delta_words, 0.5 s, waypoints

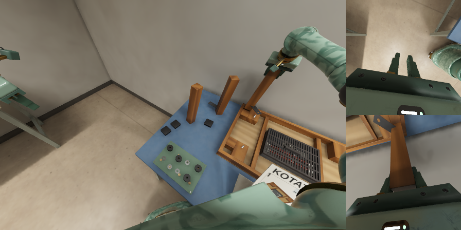R 532 335 566, 27 90 35, -79 0 61, 44. L -493 281 285, -10 98 19, 87 18 -46, 21. Base. Head -15 50. Camera 639, 0 77 64, 100 0 0

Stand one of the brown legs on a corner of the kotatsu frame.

R right 2 down 5 away 3 close 10 L right 0
